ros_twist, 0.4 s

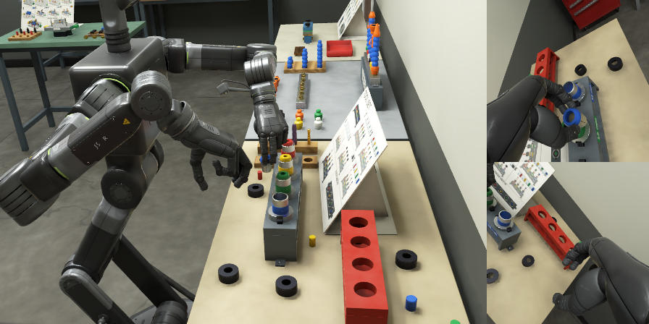R 333 -450 342, 0 0 -100, 94 34 0, 48, tips 15 15 124, 24 78 125, 6 79 126, -10 41 66, -21 39 60. L 380 -107 218, 0 0 -100, -33 94 0, 24, tips 15 -26 124, 24 -66 126, 5 -65 125, -11 -43 56, -22 -42 51. Base. Camera 531 -1297 832, -16 87 -46, 99 14 -7

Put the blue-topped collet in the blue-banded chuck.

right_twist: {linear: {x: 0.000, y: 0.000, z: 0.000}, angular: {x: 0.00, y: 0.00, z: 0.00}}
right_gripper: {position: 0.048}
right_thumb: {thumb_x: 0.000, thumb_y: 0.000, thumb_z: 0.000}
right_index: {index_x: 0.000, index_y: 0.000, index_z: 0.000}
right_middle: {middle_x: 0.000, middle_y: 0.000, middle_z: 0.000}
right_ring: {ring_x: 0.000, ring_y: 0.000, ring_z: 0.000}
right_little: {little_x: 0.000, little_y: 0.000, little_z: 0.000}
left_twist: {linear: {x: 0.081, y: -0.179, z: 0.025}, angular: {x: 0.00, y: 0.00, z: 0.00}}
left_gripper: {position: 0.010}
left_thumb: {thumb_x: 0.000, thumb_y: 0.000, thumb_z: 0.000}
left_index: {index_x: 0.000, index_y: 0.000, index_z: 0.000}
left_middle: {middle_x: 0.000, middle_y: 0.000, middle_z: 0.000}
left_ring: {ring_x: 0.000, ring_y: 0.000, ring_z: 0.000}
left_little: {little_x: 0.000, little_y: 0.000, little_z: 0.000}
cmd_vel: {linear: {x: 0.000, y: 0.000}, angular: {z: 0.000}}
